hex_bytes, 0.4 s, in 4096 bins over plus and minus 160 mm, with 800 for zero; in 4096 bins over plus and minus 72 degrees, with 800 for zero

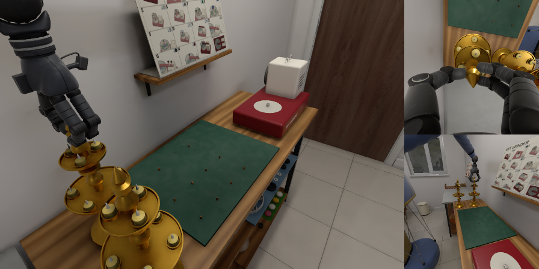R -291 264 391, -1 100 0, 85 1 -53, 18, tips 0 -21 158, 15 19 160, -15 20 160. Base. Camera 1373, -3 57 82, 100 5 0

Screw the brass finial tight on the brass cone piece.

80C8028067F7802CE7FA0800800800800800800800800800800800800
